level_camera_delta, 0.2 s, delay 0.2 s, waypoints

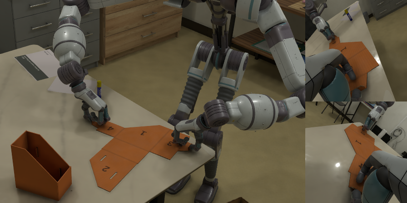R -174 1152 1646, 0 100 -1, 86 0 -51, 10, tips 24 36 134, 26 77 134, 8 54 93. L 212 1146 1498, 2 100 -1, 87 -2 -49, 15, tips 25 -34 134, 25 -84 138, 8 -54 93. Base. Camera 1153, 3 53 85, 100 -6 0

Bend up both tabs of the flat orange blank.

R503499498499500499503t500503498i497512507m500500500 L493505503511499518485t499495498i501504498m500500500 B499500500
